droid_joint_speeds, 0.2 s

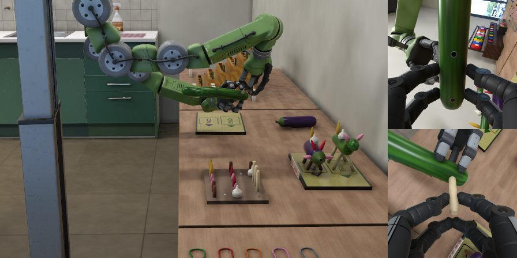R joints 4 22 57 35 147 155 91, 597 -112 259, -5 50 -87, 84 49 23, 5, tips 18 -8 146, 18 12 147, -18 5 145, -18 -5 145. L joints -1 -1 49 22 142 -100 -72, 559 -47 224, 21 -93 29, -11 -32 -94, 28, tips 18 22 146, 18 -22 146, -18 -22 146, -18 22 146. Torso joints 776. Base. Camera 142 -1916 646, 14 95 -27, 99 -14 0

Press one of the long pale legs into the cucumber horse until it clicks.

[0.03, 0.03, 0.03, -0.06, -0.04, 0.05, -0.06, 0.96, 0.000, -0.065, 0.025, 0.000, 0.105, 0.041, 0.000, 0.086, 0.041, 0.000, -0.086, 0.041, 0.00, 0.00, 0.00, 0.00, 0.00, 0.00, 0.00, 0.89, 0.000, 0.000, 0.000, 0.000, 0.000, 0.000, 0.000, 0.000, 0.000, 0.000, 0.000, 0.000, 0.000, 0.000, 0.000, 0.00]
